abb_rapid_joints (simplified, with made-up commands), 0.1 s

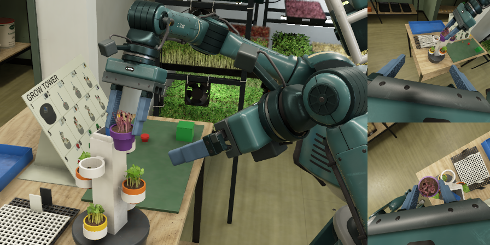R joints 110 13 -82 74 -75 82 3, 518 49 357, 20 36 -91, 88 -48 0, 49. L joints 58 74 -4 123 -73 85 9, 384 271 439, 63 -54 -56, -66 -75 -1, 110. Torso joints 394. Base. Camera 447 863 737, -5 -91 -41, -100 3 4
T_ROB_R: MoveAbsJ [110.0,12.6,-82.4,73.7,-75.3,82.1,3.2], v10, fine, tool0;
T_ROB_R: g_MoveTo 48.9;
T_ROB_L: MoveAbsJ [58.0,74.0,-3.6,122.5,-73.1,85.0,9.1], v10, fine, tool0;
T_ROB_L: g_MoveTo 110.0;
Set_torso [394.0];
Set_base [0.0,0.0,0.0];

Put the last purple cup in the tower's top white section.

T_ROB_R: MoveAbsJ [108.3,4.9,-81.7,56.6,-74.8,83.6,-11.9], v800, fine, tool0;
T_ROB_R: g_MoveTo 47.2;
T_ROB_L: MoveAbsJ [57.9,73.9,-3.6,122.5,-73.0,85.0,9.1], v10, fine, tool0;
